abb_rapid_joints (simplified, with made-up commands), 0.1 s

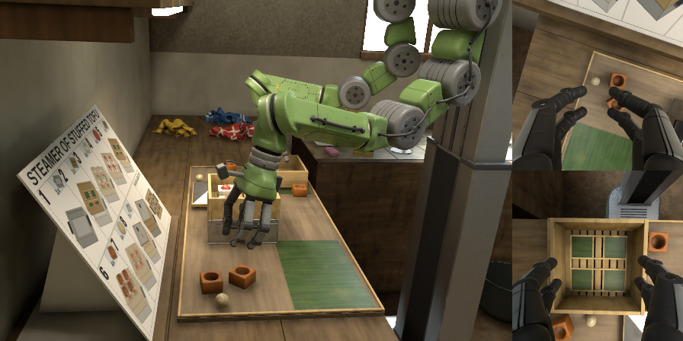R joints 14 -16 53 61 111 152 8, 389 -297 890, -29 -2 -96, -5 100 -1, 118, tips 18 -67 147, 18 67 147, -18 67 147, -18 -67 147. L joints 23 2 44 59 148 107 -130, 572 398 943, 28 9 -96, 29 -96 0, 31, tips 18 23 146, 18 -24 146, -18 -24 147, -18 24 147. Torso joints 811. Base. Camera 643 1201 1369, -11 -93 -34, -99 11 4
T_ROB_R: MoveAbsJ [14.0,-15.8,53.4,60.6,111.0,151.9,8.3], v10, fine, tool0;
T_ROB_R: g_MoveTo 118.5;
T_ROB_R: Set_thumb [18.4,-67.1,146.7];
T_ROB_R: Set_index [18.4,67.4,146.8];
T_ROB_R: Set_middle [-18.4,66.6,146.9];
T_ROB_R: Set_ring [-18.4,-66.8,147.0];
T_ROB_L: MoveAbsJ [23.0,2.1,44.2,59.0,147.5,106.9,-129.8], v10, fine, tool0;
T_ROB_L: g_MoveTo 31.0;
T_ROB_L: Set_thumb [18.2,23.5,146.3];
T_ROB_L: Set_index [18.4,-23.5,146.4];
T_ROB_L: Set_middle [-18.4,-24.2,147.1];
T_ROB_L: Set_ring [-18.4,23.7,147.0];
Set_torso [810.9];
Set_base [0.0,0.0,0.0];

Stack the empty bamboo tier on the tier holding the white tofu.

T_ROB_R: MoveAbsJ [14.6,-16.6,54.1,60.2,112.7,150.8,11.1], v40, fine, tool0;
T_ROB_R: g_MoveTo 118.3;
T_ROB_R: Set_thumb [18.4,-66.4,146.7];
T_ROB_R: Set_index [18.4,67.3,146.9];
T_ROB_R: Set_middle [-18.4,66.9,146.8];
T_ROB_R: Set_ring [-18.4,-67.1,147.0];
T_ROB_L: MoveAbsJ [22.9,2.4,43.3,59.5,147.5,106.9,-129.8], v40, fine, tool0;
T_ROB_L: g_MoveTo 31.4;
T_ROB_L: Set_thumb [18.2,22.7,146.2];
T_ROB_L: Set_index [18.4,-23.5,146.3];
T_ROB_L: Set_middle [-18.4,-24.7,147.2];
T_ROB_L: Set_ring [-18.4,23.6,147.1];
Set_torso [811.9];
